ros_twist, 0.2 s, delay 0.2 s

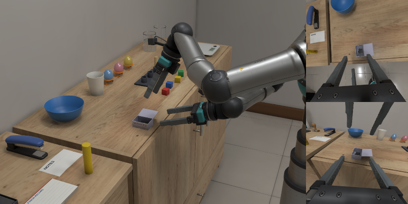R 480 148 51, 95 12 -30, 13 -99 0, 80. L 536 151 138, 40 16 -90, -1 -98 -18, 61. Camera 23 1262 706, 37 -81 -44, -91 -41 -1

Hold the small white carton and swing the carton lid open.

right_twist: {linear: {x: -0.003, y: 0.001, z: -0.001}, angular: {x: 0.00, y: 0.00, z: 0.00}}
right_gripper: {position: 0.080}
left_twist: {linear: {x: 0.001, y: 0.001, z: 0.005}, angular: {x: 0.00, y: 0.00, z: 0.00}}
left_gripper: {position: 0.080}
